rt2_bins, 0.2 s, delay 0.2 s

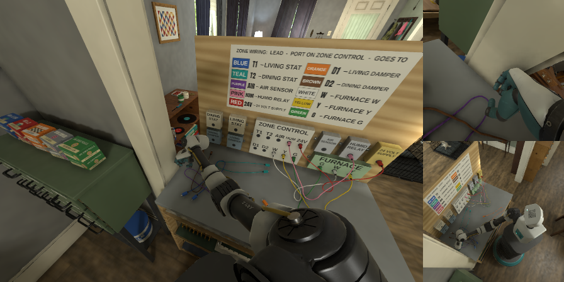R 605 -273 898, 0 0 -100, 77 64 0, 12, tips 17 26 106, 18 63 107, 6 43 74, -10 40 66, -21 39 60. Base. Head -38 39. Camera 59 -57 1554, 61 -47 -63, -61 -79 0

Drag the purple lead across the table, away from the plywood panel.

0 129 129 116 130 128 146 223 128 128 128 127 129 128 128 128 128 128 128 128 128 128 128 128 128 128 128 128
